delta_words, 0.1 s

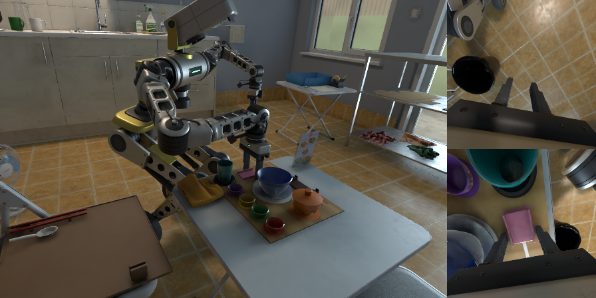R 120 463 835, 0 100 0, -51 0 86, 58. L 180 414 1438, 0 100 0, 36 0 93, 36. Base. Camera 1012, 2 41 91, 100 -4 0

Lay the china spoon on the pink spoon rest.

R up 4 B500500500
